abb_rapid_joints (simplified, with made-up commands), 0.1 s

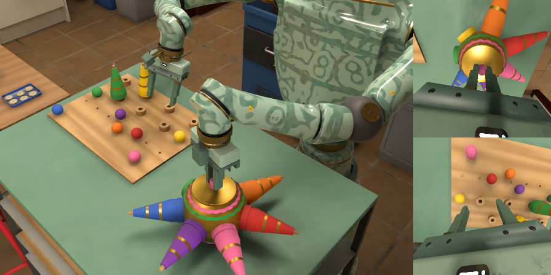R joints 51 65 -47 128 102 -118 -107, 421 -317 990, 25 -8 -96, 31 -94 16, 62. L joints 80 0 -58 56 107 -133 -97, 574 24 1014, 0 -1 -100, 22 98 -1, 16. Torso joints 354. Base. Camera 1050 468 1700, -54 -53 -65, -69 72 -2
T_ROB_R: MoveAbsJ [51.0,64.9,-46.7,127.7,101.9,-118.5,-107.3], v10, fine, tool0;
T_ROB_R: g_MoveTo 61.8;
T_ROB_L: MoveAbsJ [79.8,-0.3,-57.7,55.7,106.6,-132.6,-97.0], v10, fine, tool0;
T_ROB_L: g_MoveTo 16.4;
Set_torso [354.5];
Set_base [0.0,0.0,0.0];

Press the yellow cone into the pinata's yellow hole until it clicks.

T_ROB_R: MoveAbsJ [52.1,72.5,-45.9,121.5,113.8,-121.9,-119.7], v400, fine, tool0;
T_ROB_L: MoveAbsJ [79.7,-0.7,-56.8,55.2,106.2,-133.4,-104.4], v40, fine, tool0;
T_ROB_L: g_MoveTo 0.0;
